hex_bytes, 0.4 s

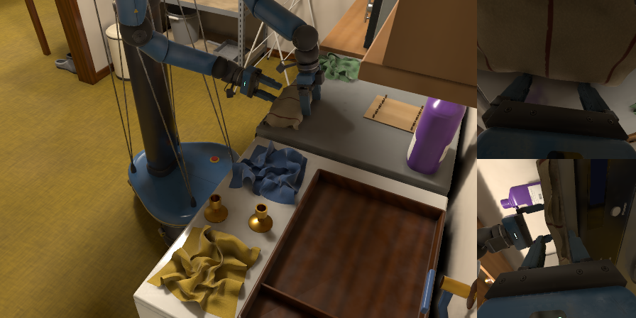R 128 736 1152, 87 17 -45, -15 99 8, 46. L 242 740 1093, 19 98 -9, 46 0 89, 90. Base. Camera 1610, 0 67 74, 100 0 0

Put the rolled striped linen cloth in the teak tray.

80080080080080080083686F7FD7E88008008000B2800800800
